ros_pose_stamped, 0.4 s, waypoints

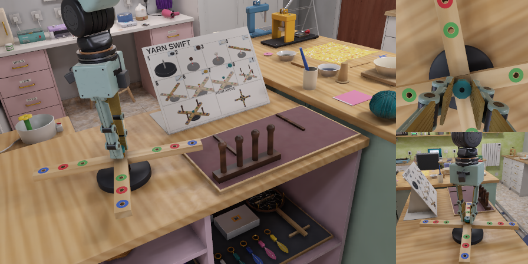R 866 348 100, 0 0 -100, 83 -56 0, 30. Camera 69 482 555, 79 -37 -49, -46 -88 -8
pose: {position: {x: 0.8656, y: 0.3483, z: 0.1001}, orientation: {x: -0.882, y: -0.471, z: 0.001, w: 0.002}}
gripper: {position: 0.0303}

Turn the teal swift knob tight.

pose: {position: {x: 0.8665, y: 0.3482, z: 0.0991}, orientation: {x: -0.989, y: -0.151, z: 0.000, w: 0.002}}
gripper: {position: 0.0247}
